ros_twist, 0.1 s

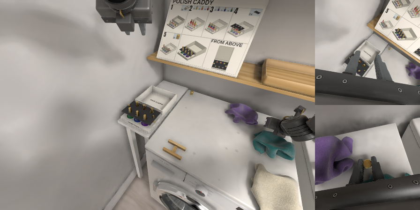R 530 -596 47, 62 -38 -69, -53 -85 0, 19. L 565 37 469, 78 -8 -63, -11 -99 -1, 35. Base. Head -3 41. Camera 134 -5 557, 75 -4 -66, -5 -100 0

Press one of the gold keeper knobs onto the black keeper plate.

right_twist: {linear: {x: -0.057, y: 0.048, z: 0.039}, angular: {x: -0.19, y: -0.23, z: 0.01}}
right_gripper: {position: 0.009}
left_twist: {linear: {x: 0.000, y: 0.000, z: 0.000}, angular: {x: 0.00, y: 0.00, z: 0.00}}
left_gripper: {position: 0.035}
cmd_vel: {linear: {x: 0.000, y: 0.000}, angular: {z: 0.00}}
head: {pan: 0.00, tilt: 0.00}
